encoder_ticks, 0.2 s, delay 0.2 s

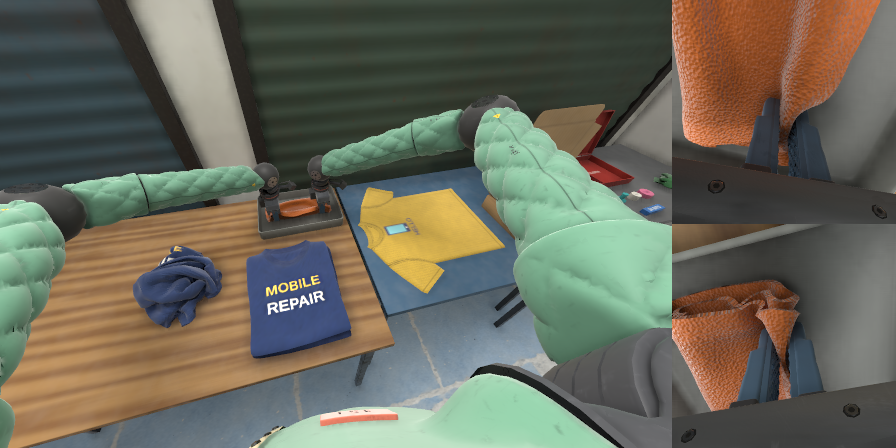R joints 90 29 -119 84 89 -58 -34, 873 -146 827, 7 0 -100, -100 0 -7, 9. L joints 80 24 -103 81 -101 69 -29, 873 42 827, 8 0 -100, -100 0 -8, 9. Torso joints 748. Base. Head -14 46. Camera 145 -21 1508, 67 -17 -72, -25 -97 0
3076,2380,692,3004,3063,1383,1663,9,2964,2321,872,2969,899,2834,1716,9,748,0,0,2048,1886,2568

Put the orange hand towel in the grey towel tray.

3071,2378,695,2997,3070,1381,1649,5,2961,2316,871,2960,905,2838,1710,0,748,0,0,2048,1885,2568
